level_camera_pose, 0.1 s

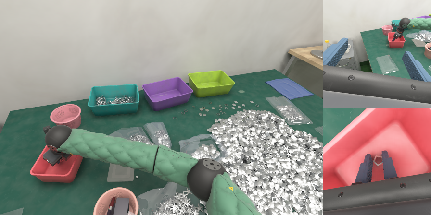R -404 680 419, -38 91 19, 44 0 90, 21. L -528 343 -175, -4 13 99, 96 29 0, 110. Camera 1453, 3 66 75, 100 -4 0
R399670355462591519544500590021 L368586206496513599596529500110

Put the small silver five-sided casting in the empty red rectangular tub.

R399670355462591519544500590017
